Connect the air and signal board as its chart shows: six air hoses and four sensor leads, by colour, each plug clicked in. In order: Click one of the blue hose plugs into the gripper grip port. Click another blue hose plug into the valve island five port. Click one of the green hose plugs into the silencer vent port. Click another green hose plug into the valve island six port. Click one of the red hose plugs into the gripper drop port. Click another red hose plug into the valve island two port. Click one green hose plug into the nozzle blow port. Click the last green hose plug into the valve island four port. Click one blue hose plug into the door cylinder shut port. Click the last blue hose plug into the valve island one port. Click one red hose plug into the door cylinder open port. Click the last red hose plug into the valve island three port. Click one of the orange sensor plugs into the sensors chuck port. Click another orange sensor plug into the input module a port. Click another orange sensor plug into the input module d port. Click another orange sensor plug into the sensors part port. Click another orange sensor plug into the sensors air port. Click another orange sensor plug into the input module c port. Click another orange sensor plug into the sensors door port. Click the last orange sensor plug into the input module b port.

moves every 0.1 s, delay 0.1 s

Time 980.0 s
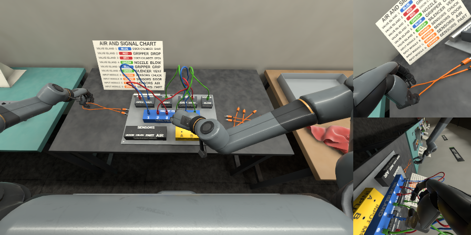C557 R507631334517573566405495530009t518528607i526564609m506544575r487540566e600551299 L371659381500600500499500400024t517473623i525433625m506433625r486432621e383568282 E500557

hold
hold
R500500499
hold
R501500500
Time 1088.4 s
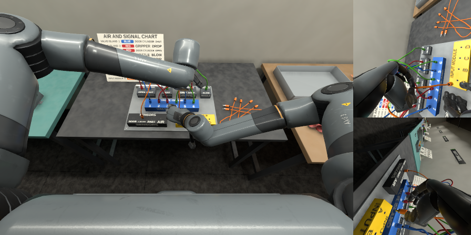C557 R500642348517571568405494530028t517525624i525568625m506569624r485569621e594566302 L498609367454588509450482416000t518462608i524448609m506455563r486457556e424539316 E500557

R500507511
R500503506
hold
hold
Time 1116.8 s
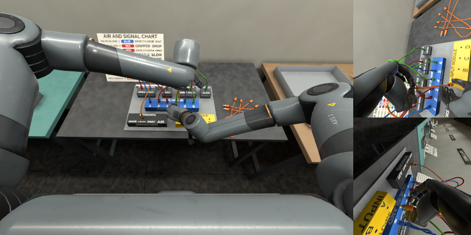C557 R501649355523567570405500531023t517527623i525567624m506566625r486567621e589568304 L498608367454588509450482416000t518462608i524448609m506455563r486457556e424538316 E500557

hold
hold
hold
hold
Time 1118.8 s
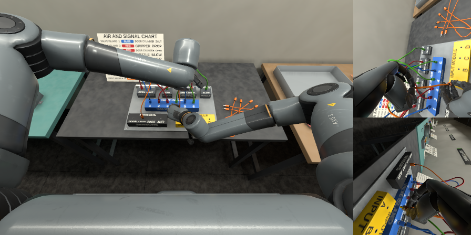C557 R501649355523567570405500531001t518536622i524550623m506558625r487551621e589568304 L498608367454588509450482416000t518462608i524448609m506455563r486457556e424538316 E500557

Rt504524488i499486493m500494497r500499500
Rt505526486i499483492m500493497r500498500
Rt501497504i500500502m500500503r500497500
Rt501497503m500501502r500502500
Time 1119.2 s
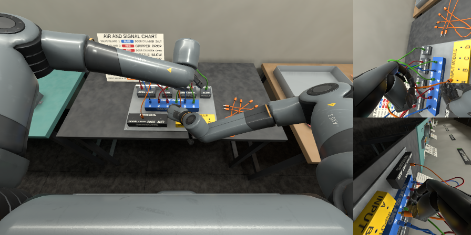C557 R501649355523567570405500531000t516545620i524552623m506550622r487550621e589568304 L498608367454588509450482416000t518462608i524448609m506455563r486457556e424538316 E500557

Rt501499502i500497500m500497501r500499500
Rt500505500i499494499r500499500
Rt500505500
Rt500504499i500498499m500501499r500501500
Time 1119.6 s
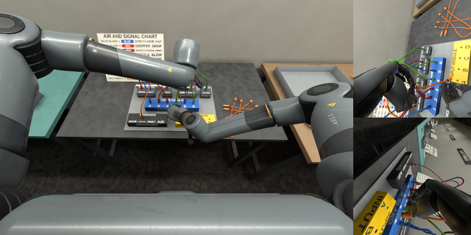C557 R501649355523567570405500531000t517541624i524552625m506549625r487549621e589569304 L498608367454588509450482416000t518462608i524448609m506455563r486457556e424538316 E500557

Rt500501499i500499499m500502499r500503500
hold
Rt500502499r500502500
Rt501504499i500497499m500499500
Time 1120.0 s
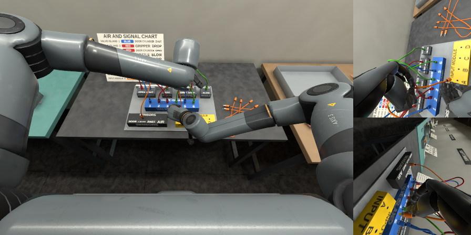C557 R501649355523567570405500531000t516541624i524553625m506551624r487550621e589569304 L498608367454588509450482416000t518462608i524448609m506455563r486457556e424538316 E500557

Rt502518494i499487496m500491498r500497500
Rt505531485i498480491m500487495
Rt506538479i498475488m500485493
Ri498476488
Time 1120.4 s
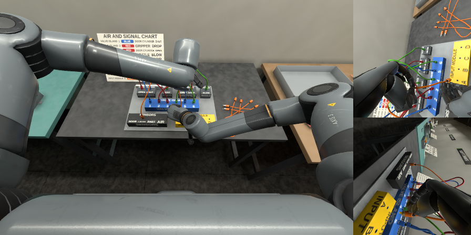C557 R501649355523567570405500531000t516543624i524551625m506549625r487549621e589568304 L498608367454588509450482416000t518462608i524448609m506455563r486457556e424538316 E500557

hold
hold
hold
hold
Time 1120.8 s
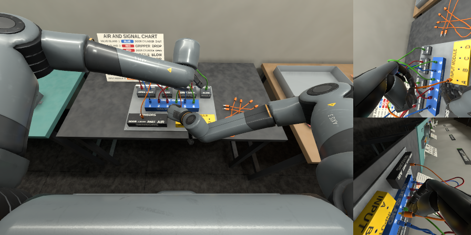C557 R501649355523567570405500531000t515546623i524551625m506549626r487548621e589568304 L498608367454588509450482416000t518462608i524448609m506455563r486457556e424538316 E500557

hold
hold
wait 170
R498493485499500501500t506531483i498480490m500489493r500501500
R497487471498500502500t504512493i500495497m500501497r499509501
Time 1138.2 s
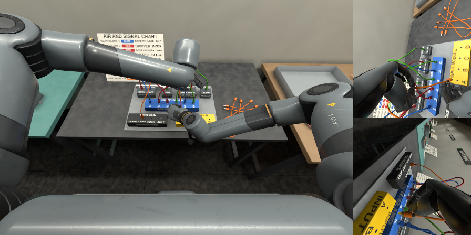C557 R501648354523567570405500531000t515546623i524551625m506549626r487548621e589568304 L498608367454588509450482416000t518462608i524448609m506455563r486457556e424538316 E500557

R499489466499500502500t502489500i501510500m500513499r499515500
R503495468499500502500t501480501i501516500m500516500r498517500e509500494 L500499498
R507503469498500502500t501482502m500514501e510501493 L502500492
R510508471498500502500t500488501i501509500r499507500 L503500486
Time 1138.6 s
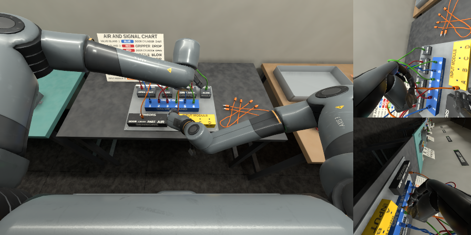C557 R501645340520570569405497530012t517534623i525562625m506562625r486563621e593568301 L498608366454588509450482415000t518462608i524448609m506455563r486457556e424538316 E500557

R512511471498500502500m500503500 L503501484
R513512471r500501500 L503501483
R510510476499500501500 L503504479
R507507482499500501500 L504507477
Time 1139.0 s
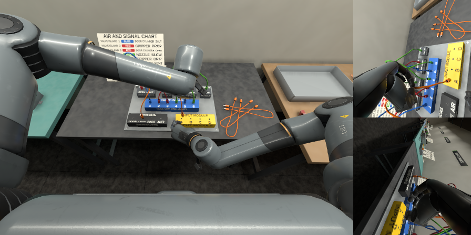C557 R506650327518572567405496531024t517527624i525567625m506567625r486568621e599571296 L500609359454588509450482416000t518462608i524448609m506455563r486457556e423539316 E500557

R504504491499500501500e503500497 L503510479
L503512483
L502513489
L502513494
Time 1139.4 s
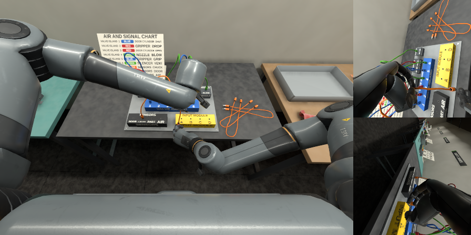C557 R508651324517573566405495531024t517527624i525567625m506567625r486568621e600572294 L501614350454588509450482416000t518462608i524448609m506455563r486457556e424541316 E500557

L501512500
R500500499 L500512506e504504501
L500510510e503502501
L500506512
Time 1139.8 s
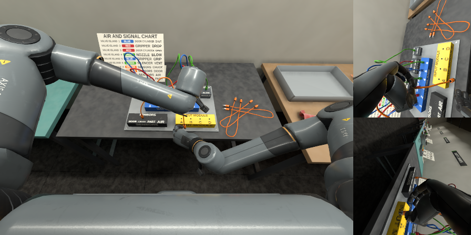C557 R508651324517573566405495531024t517527624i525567625m506567625r486568621e600572294 L501619352453588509450482415000t518462608i524448609m506455563r486457556e425543316 E500557

L500504512
R500500501 L500502512
R500498507 L500501510
R500497514 L500500509
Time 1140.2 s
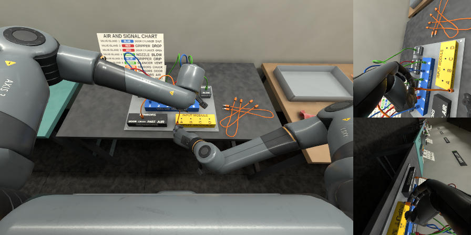C557 R508651324517573566405495531024t517527624i525567625m506567625r486568621e600572294 L501620357453588508450482415000t518462608i524448609m506455563r486457556e426544317 E500557

R500496517 L500500507
R500496517 L500500505
R500497514
R500498510
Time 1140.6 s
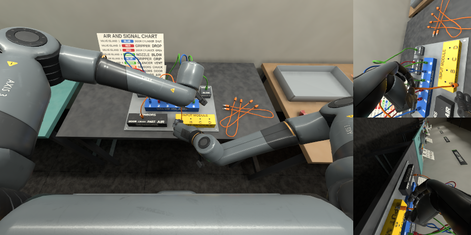C557 R508649331517573566405495531024t517527624i525567625m506567625r486568621e600570295 L502621359454588508450482415000t518462608i524448609m506455563r486457556e427545317 E500557

R500498505
L500500500
hold
hold
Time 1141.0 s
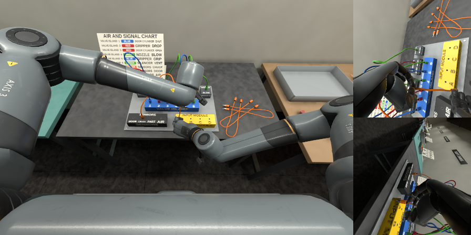C557 R508649333517573566405495531024t517527624i525567625m506567625r486568621e600569295 L502621360454588509450482415000t518462608i524448609m506455563r486457556e427545317 E500557

hold
hold
hold
hold
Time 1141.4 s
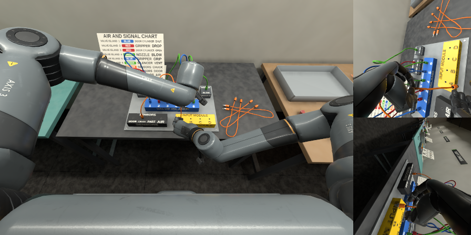C557 R508649333517573566405495531024t517527624i525567625m506567625r486568621e600569295 L502621360454588509450482415000t518462608i524448609m506455563r486457556e427545317 E500557

hold
hold
hold
hold
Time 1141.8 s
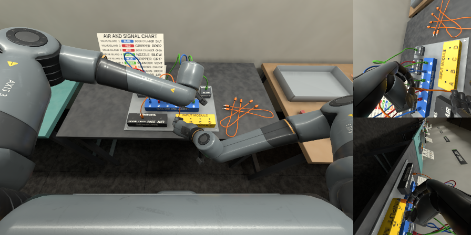C557 R508649333517573566405495531024t517527624i525567625m506567625r486568621e600569295 L502621360454588509450482416000t518462608i524448609m506455563r486457556e427545317 E500557

hold
hold
hold
hold
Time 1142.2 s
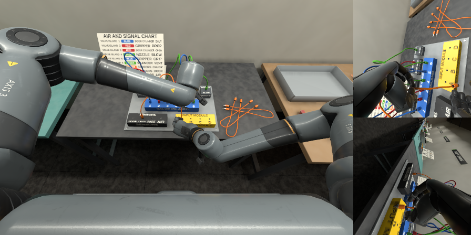C557 R508649333517573566405495531024t517527624i525567625m506567625r486568621e600569295 L502621360454588509450482415000t518462608i524448609m506455563r486457556e427545317 E500557

hold
hold
hold
hold
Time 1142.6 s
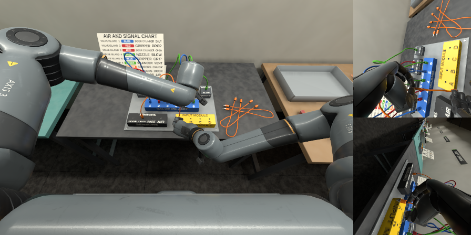C557 R508649333517573566405495531024t517527624i525567625m506567625r486568621e600569295 L502621360454588509450482415000t518462608i524448609m506455563r486457556e427545317 E500557

hold
hold
hold
hold
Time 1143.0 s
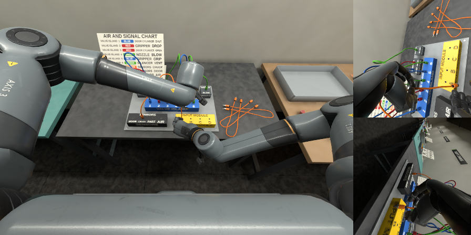C557 R508649333517573566405495531024t517527624i525567625m506567625r486568621e600569295 L502621360454588509450482415000t518462608i524448609m506455563r486457556e427545317 E500557

hold
hold
hold
hold
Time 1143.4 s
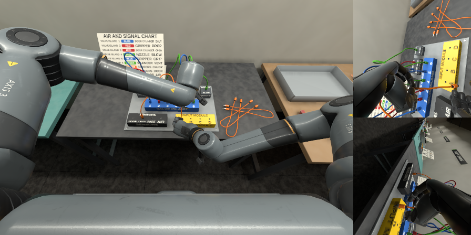C557 R508649333517573566405495531024t517527624i525567625m506567625r486568621e600569295 L502621360454588509450482415000t518462608i524448609m506455563r486457556e427545317 E500557

hold
hold
hold
hold
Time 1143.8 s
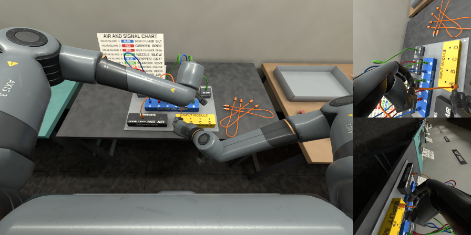C557 R508649333517573566405495531024t517527624i525567625m506567625r486568621e600569295 L502621360454588509450482415000t518462608i524448609m506455563r486457556e427545317 E500557

hold
hold
hold
hold
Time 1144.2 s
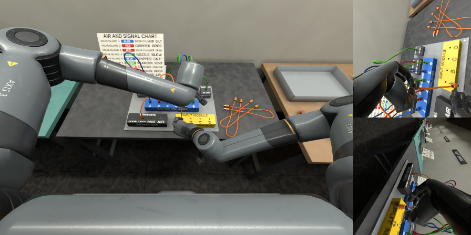C557 R508649333517573566405495531024t517527624i525567625m506567625r486568621e600569295 L502621360454588509450482415000t518462608i524448609m506455563r486457556e427545317 E500557

hold
hold
hold
hold
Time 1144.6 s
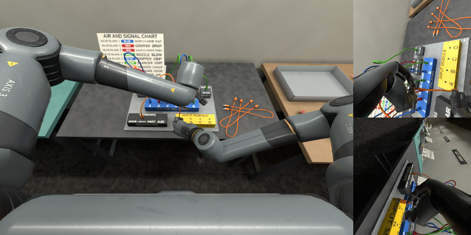C557 R508649333517573566405495531024t517527624i525567625m506567625r486568621e600569295 L502621360454588509450482415000t518462608i524448609m506455563r486457556e427545317 E500557

hold
hold
hold
hold
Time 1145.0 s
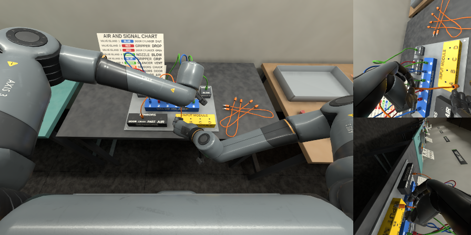C557 R508649333517573566405495531024t517527624i525567625m506567625r486568621e600569295 L502621360454588509450482415000t518462608i524448609m506455563r486457556e427545317 E500557

hold
hold
hold
hold
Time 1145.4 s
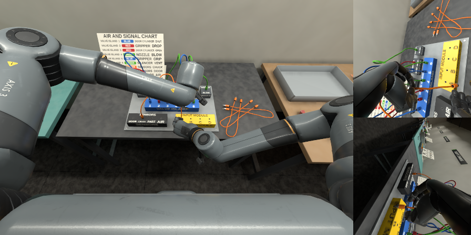C557 R508649333517573566405495531024t517527624i525567625m506567625r486568621e600569295 L502621360454588509450482415000t518462608i524448609m506455563r486457556e427545317 E500557

hold
hold
hold
hold
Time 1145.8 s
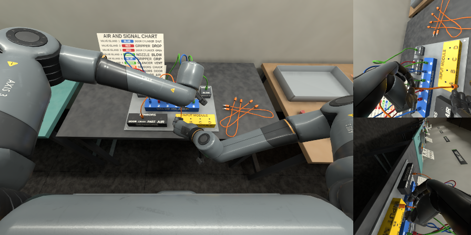C557 R508649333517573566405495531024t517527624i525567625m506567625r486568621e600569295 L502621360454588509450482415000t518462608i524448609m506455563r486457556e427545317 E500557

hold
hold
hold
hold
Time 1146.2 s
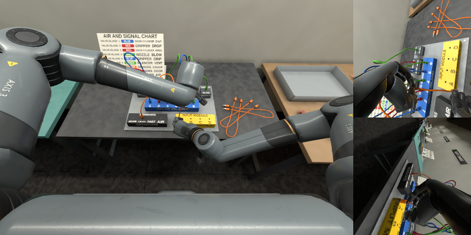C557 R508649333517573566405495531024t517527624i525567625m506567625r486568621e600569295 L502621360454588509450482415000t518462608i524448609m506455563r486457556e427545317 E500557

hold
hold
hold
hold
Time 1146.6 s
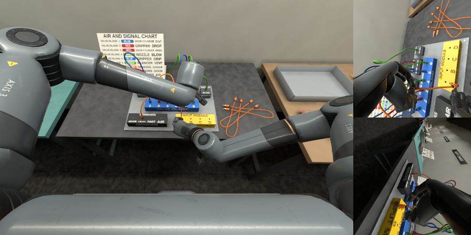C557 R508649333517573566405495531024t517527624i525567625m506567625r486568621e600569295 L502621360454588509450482415000t518462608i524448609m506455563r486457556e427545317 E500557

hold
hold
hold
hold
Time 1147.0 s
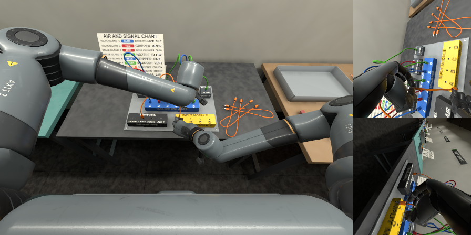C557 R508649333517573566405495531024t517527624i525567625m506567625r486568621e600569295 L502621360454588509450482415000t518462608i524448609m506455563r486457556e427545317 E500557

hold
hold
hold
hold
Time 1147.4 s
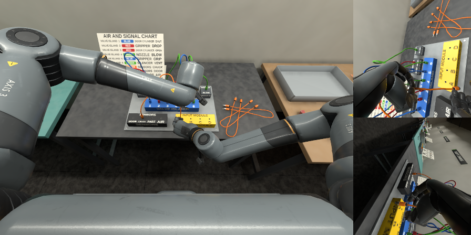C557 R508649333517573566405495531024t517527624i525567625m506567625r486568621e600569295 L502621360454588509450482415000t518462608i524448609m506455563r486457556e427545317 E500557

hold
hold
hold
hold
